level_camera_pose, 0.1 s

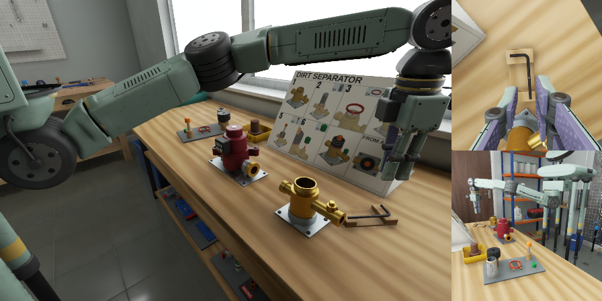R 307 249 375, -1 100 0, -7 0 -100, 20. Base. Camera 390, -3 45 89, 100 7 0
R577562344499600500493500400020 B500500500

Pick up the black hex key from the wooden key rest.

R579574343500600500499500400020
